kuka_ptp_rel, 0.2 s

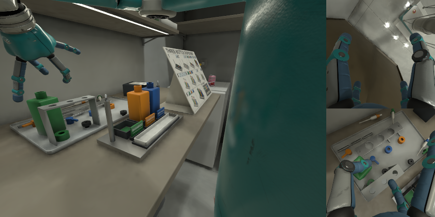R joints 90 48 -78 97 -118 101 51, 559 -246 179, 43 -45 -79, -90 -31 -31, 49, tips 0 -31 123, 96 0 108, 0 31 123, -96 0 109. L joints 85 96 -58 114 -66 103 -48, 358 397 277, 0 0 -100, 0 -100 0, 126, tips 0 73 123, 73 0 123, 0 -73 123, -73 0 123. Torso joints 475. Base. Head -60 20. Camera 124 -80 219, 47 -81 -35, -86 -51 0

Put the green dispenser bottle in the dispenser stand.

R: PTP_REL {A1 2.56, A2 -5.40, A3 -4.33, A4 -6.42, A5 -2.06, A6 -1.37, A7 -14.46}
R: GRIP(48.7)
L: PTP_REL {A1 0.02, A2 -0.03, A3 0.01, A4 0.01, A5 0.00, A6 0.02, A7 0.05}
